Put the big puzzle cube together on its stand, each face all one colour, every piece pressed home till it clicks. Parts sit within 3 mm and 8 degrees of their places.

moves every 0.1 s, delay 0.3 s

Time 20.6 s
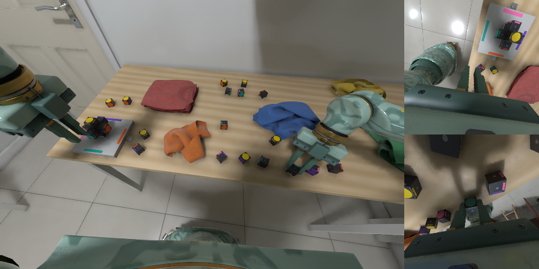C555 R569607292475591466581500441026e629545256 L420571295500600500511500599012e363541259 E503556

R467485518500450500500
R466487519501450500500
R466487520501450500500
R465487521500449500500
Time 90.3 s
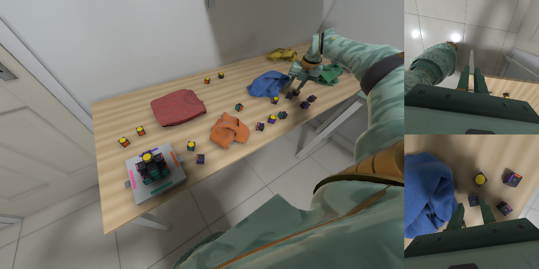C551 R608602405510598519588500453036e598541322 L399572244500600500456500590012e370542182 E470552

R501518500
R500511499
R500505499
hold
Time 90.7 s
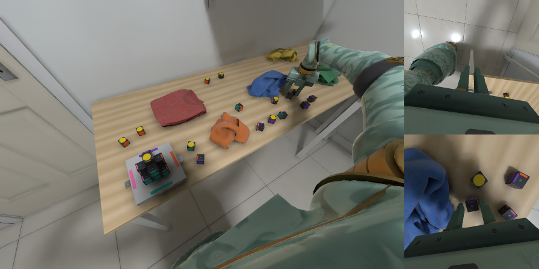C551 R610611404510598519588500452036e596544323 L399572244500600500456500590012e370542182 E470552

hold
hold
R501499500500500500464
hold
hold
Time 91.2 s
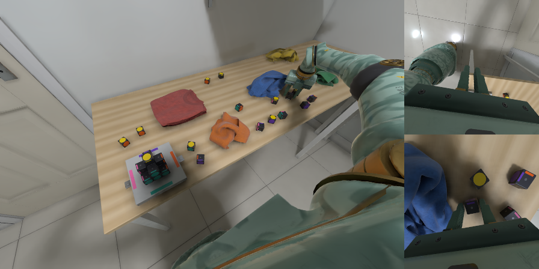C551 R610613404510598519588500452036e596545323 L399572244500600500456500590012e370542182 E470552

hold
R497490498500499500500
R493474496
R481468489499497501500
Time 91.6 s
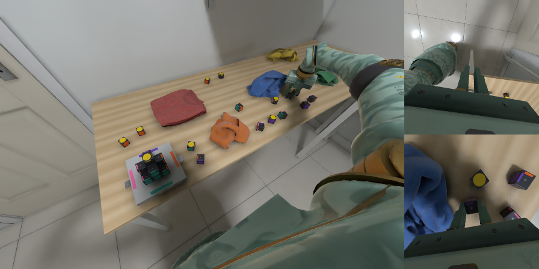C551 R610612404510598519588500452026e596545323 L399572244500600500456500590012e370542182 E470552

R464474480497493501500
R452483474496491502500
R447489472496491502500
R446491471496491502500
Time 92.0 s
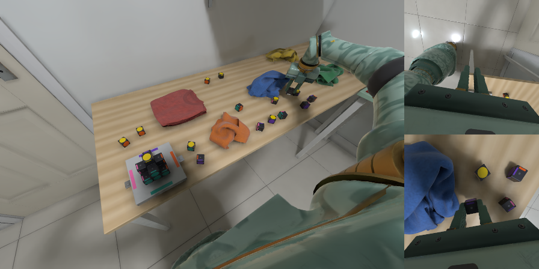C551 R601601400509598518591499457026e603540317 L399572244500600500456500590012e370542182 E470552

R445492470496491502500
R446493470496491502500
R446493471496490501500
R445493471496490501500
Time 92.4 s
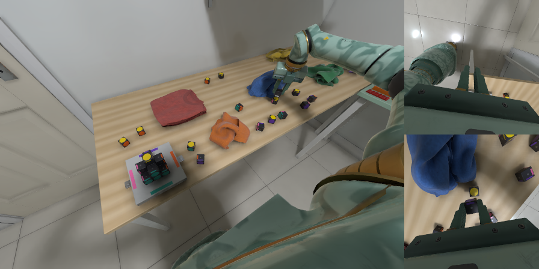C551 R577597387505599514595500470026e607539314 L399572244500600500456500590012e370542182 E470552

R445493471496491501500e489495511
R445494470496491501500e484493515
R445493470496491501500e482493516
R445494471495490501500
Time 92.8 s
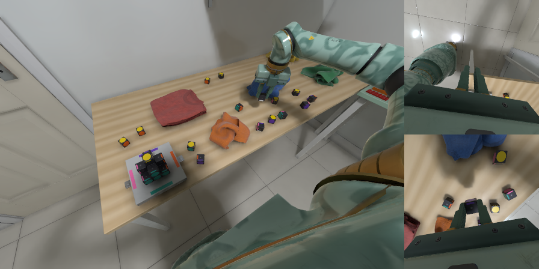C551 R554594374502600509599499484026e604538316 L399572244500600500456500590012e370542182 E470552

R445496471495490501500
R446498470496491501500
R446498470496491500500
R446499471496491500500
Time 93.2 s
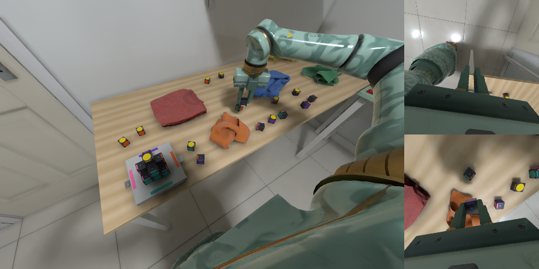C551 R530591361501600504600499498026e595535324 L399572244500600500456500590012e370542182 E470552

R446499471496491501500
R447499471496490501500
R447499472496490500500
R447499472497491500500e448498511
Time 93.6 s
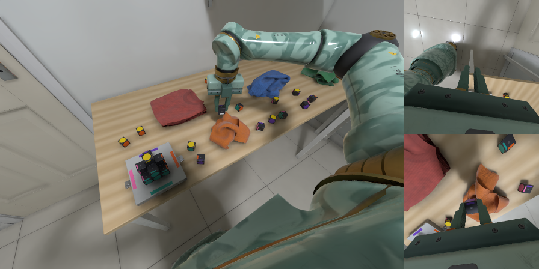C551 R506591348501600498599499512026e578534333 L399572243500600500456500590012e370542182 E470552

R446499471497491500500e447497507
R447498471496491500500
R447498472496491500500
R447499473497491499500
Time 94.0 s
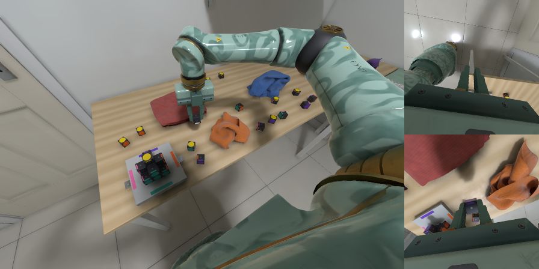C551 R483590335503600493596499526026e555533337 L399572243500600500456500590012e370542182 E470552

R447500472497491499500
R449507473497491500500
R455520476497491500500
R468529483497492499500
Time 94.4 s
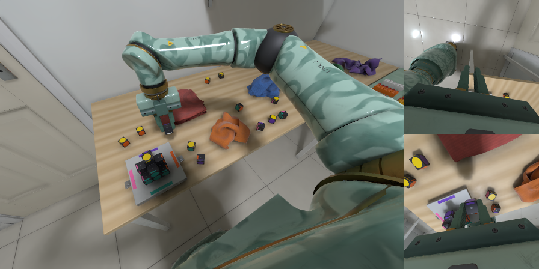C551 R459590322506599489592499540026e529533334 L399572243500600500456500590012e370542182 E470552

R483530491498494500500
R495521497499497501500
R500509500
hold
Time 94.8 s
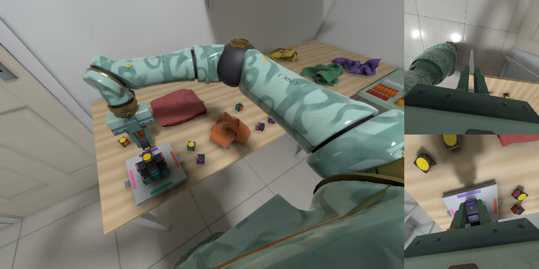C551 R445601313509598485586499550026e513540328 L399572244500600500456500590012e371542182 E470552

hold
hold
hold
R502500499509500505500
R503500497519500511500
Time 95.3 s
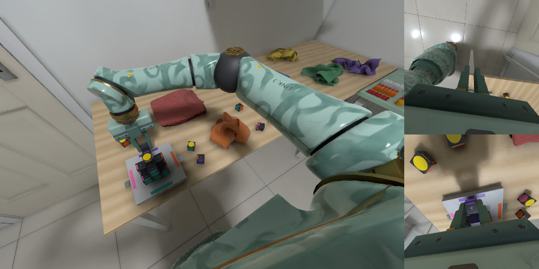C551 R445603313509599485586500551026e513541328 L399572243500600500456500590012e370542182 E470552

R504498496522500513500
R503499496520500512500
R501505497512500508500
R501511499
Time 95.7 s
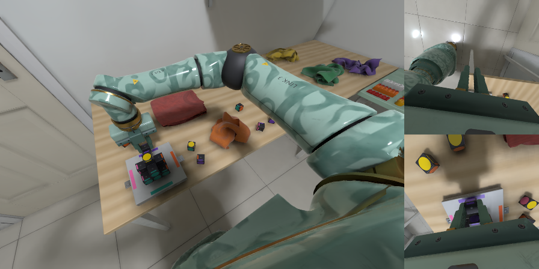C551 R446603313496600508586500551026e518539330 L399572244500600500456500590012e370542182 E470552

R501510500
R501505499
R500501499
hold
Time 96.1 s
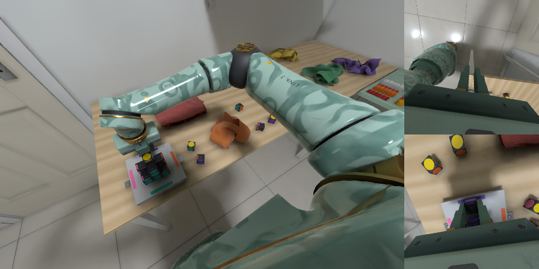C551 R446607312489598518586501551026e519541331 L399572243500600500456500590012e370542182 E470552

hold
R501500500500500500510
hold
hold
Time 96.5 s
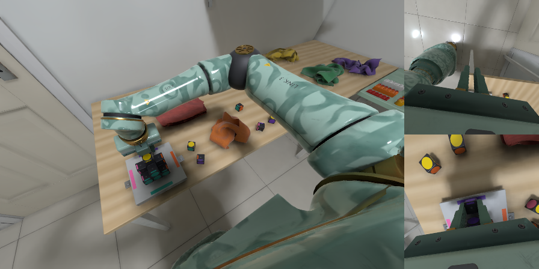C551 R446607312489598518586501551026e519541331 L399572243500600500456500590012e370542182 E470552

hold
R499499500499500499500
R497500506491500494500
R494501511483500489500
R492502513479500488500
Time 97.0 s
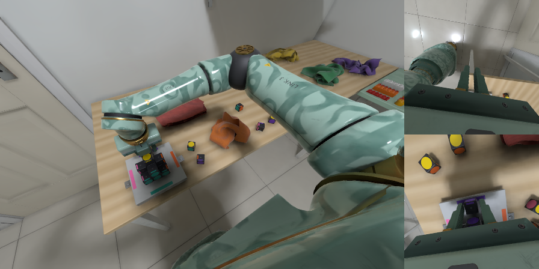C551 R447608312489598518586500551036e519541331 L399572244500600500456500590012e370542182 E470552

R492501512479499489500
R496499506487499493500
hold
hold
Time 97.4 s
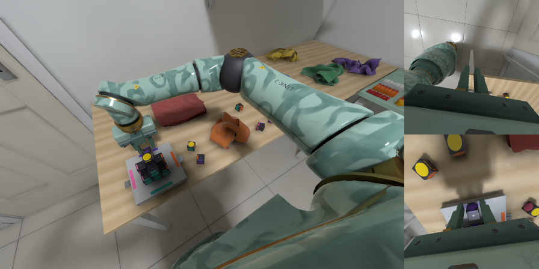C551 R444608317505600492586500551036e512543327 L399572243500600500456500590012e370542182 E470552

hold
R500500501500500500476
hold
hold
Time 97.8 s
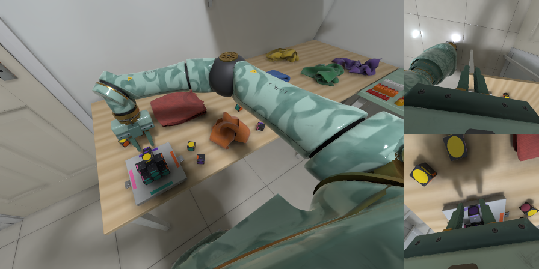C551 R443608318509598485586500552036e510543326 L399572244500600500456500590012e370542182 E470552

hold
hold
R502499497
R503499495
R505499492
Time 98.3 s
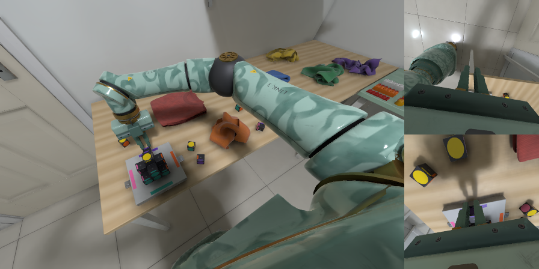C551 R443608318509598485586500552012e510543326 L399572243500600500456500590012e370542182 E470552

R507499489
R507499489
R506500489
R506500488
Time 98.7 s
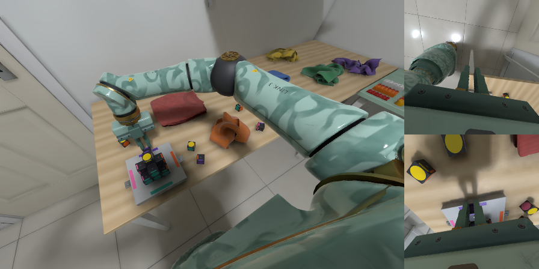C551 R445608315509598485586500552012e512543327 L399572243500600500456500590012e370542182 E470552

R507499488
R507499488
R507500489500500501500
R506500489500500500500
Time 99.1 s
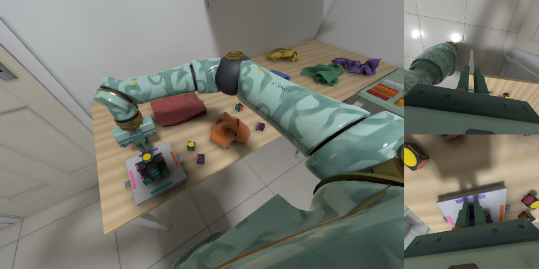C551 R447608310509598485586500552012e515543328 L399572243500600500456500590012e370542182 E470552

R506499488
hold
R505500490
R500499498
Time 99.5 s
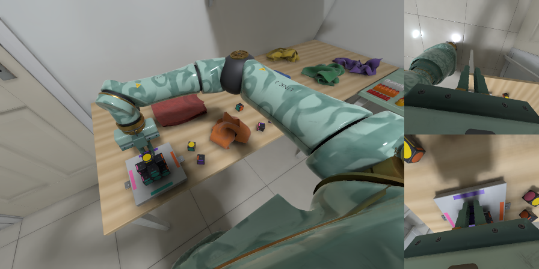C551 R449608308507599488586500551012e517543329 L399572243500600500456500590012e371542181 E470552

R495496507
R492485513
R493473513
R496466507
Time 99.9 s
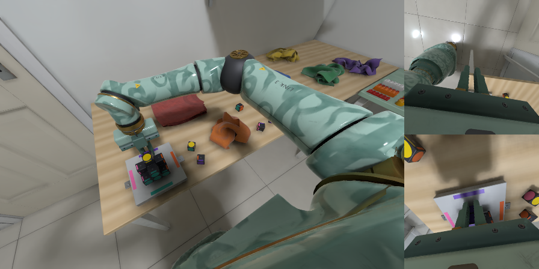C551 R448608309508599487586500551012e515543329 L399572243500600500456500590012e370542182 E470552

R499463501
R501463499
R501466500
R500478500
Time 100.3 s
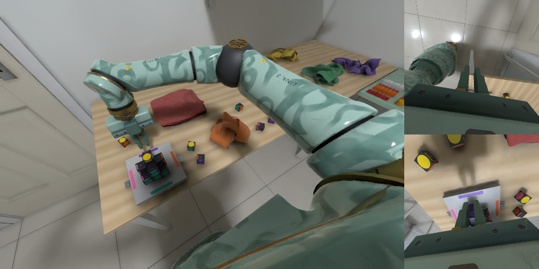C551 R445595314509599486586500551012e514534328 L399572243500600500456500590012e370542182 E470552

R500490499
hold
hold
hold
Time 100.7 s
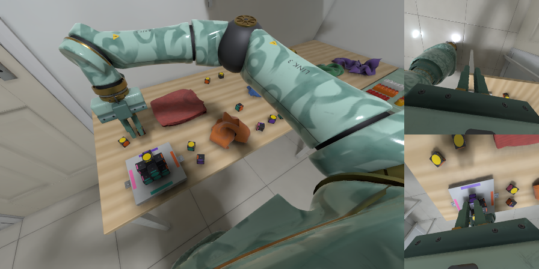C551 R445584314509599486586500551012e514528327 L399572244500600500456500590012e370542182 E470552

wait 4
R516505497500491500524e512505507
R533510495500480500500
R544514495500474500500
R550516493500470499500
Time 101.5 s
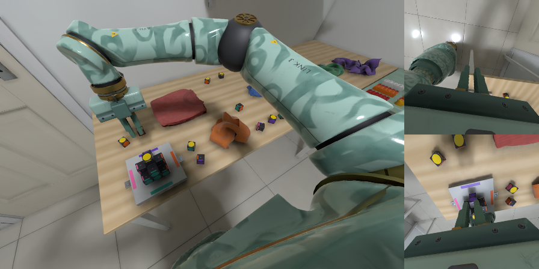C551 R448584313510599486583500556014e516529329 L399572243500600500456500590012e371542182 E470552

R553517492500469499500
R553517493500468500500
R552517493500469499500
R550518493500469499500
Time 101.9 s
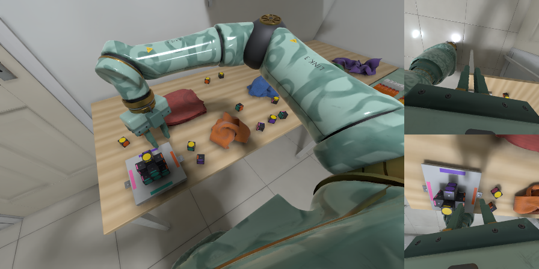C551 R472592310515599493547500589036e532529334 L399571243500600500456500590012e370542182 E470552

R536517495500475499500
R521515497500484499500
R510509499499492499500
hold
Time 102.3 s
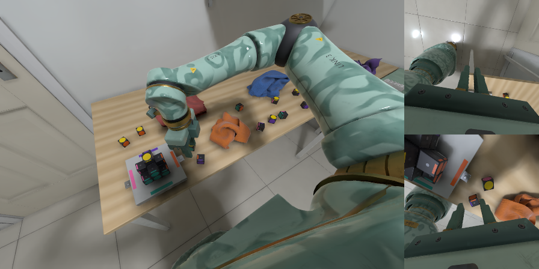C551 R489599309517599499510499599036e545530337 L399571243500600500456500590012e370542182 E470552

R500500499500500500500
R500499499
hold
hold
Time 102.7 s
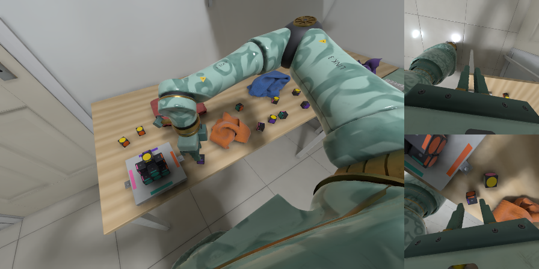C551 R491602308518598500503500600036e547530337 L399571243500600500456500590012e370542182 E470552

hold
R500511500
R500521501
R501522501
R501518500
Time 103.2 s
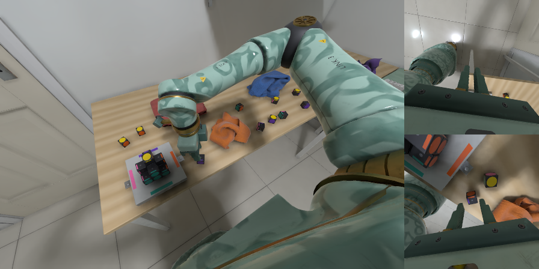C551 R491602308518598500503500600036e547532337 L399571243500600500456500590012e370542182 E470552

R500511499
R500506499
hold
hold
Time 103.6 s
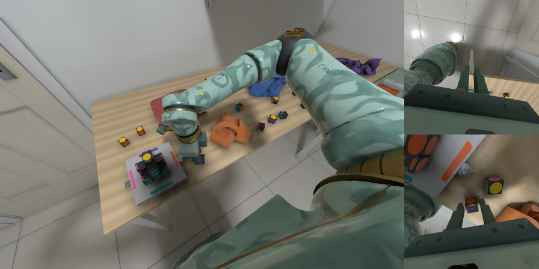C551 R491611309518598500503500600036e546536337 L399571243500600500456500590012e370542182 E470552

R500499500
hold
R500499500500500500464
hold
hold
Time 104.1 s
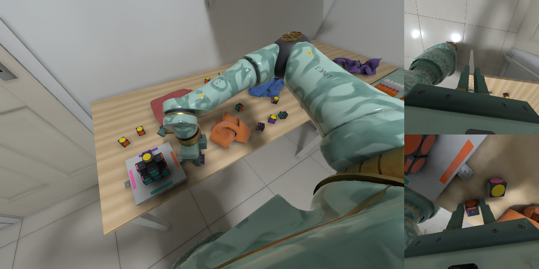C551 R491612309518598500503500600036e546537337 L399571243500600500456500590012e370542182 E470552

hold
R500497500
R497484500500502500500
R494472501500508500500
R491475501500525500500
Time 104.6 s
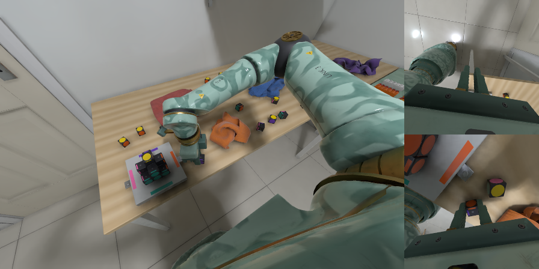C551 R491612309518598500503500600026e546536337 L399571243500600500456500590012e370542182 E470552

R488485501500542500500
R486491503500550500500
R484494503500551500500
R483495503500550501500
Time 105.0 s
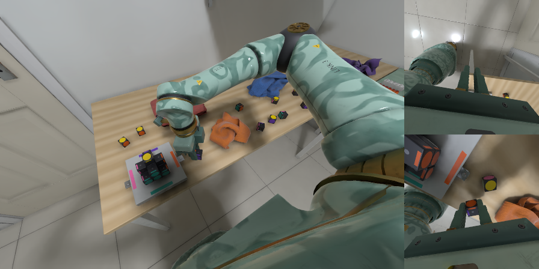C551 R488603309517598495530500595026e546534337 L399571243500600500456500590012e370542182 E470552

R482497504500551501500
R482498504500551500500
R481499505500552500500
R481500505500551500500
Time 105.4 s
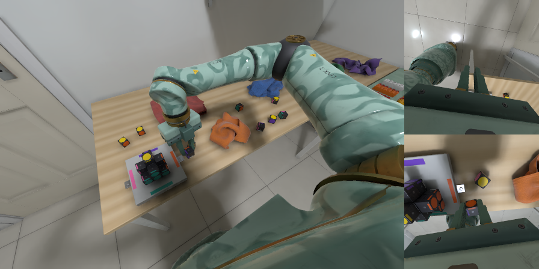C551 R480600310508598485588500547026e547541337 L399571243500600500456500590012e370542182 E470552

R482501505501551500500
R483504505501551501500
R485507505500549501500
R491508504500539500500
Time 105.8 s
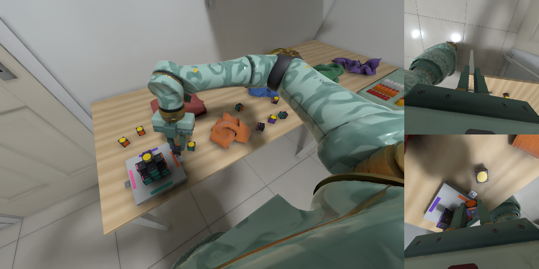C551 R472600312495598483595499470026e546548337 L399571243500600500456500590012e370542182 E470552

R496507502500526500500
R499504500500513501500
hold
hold
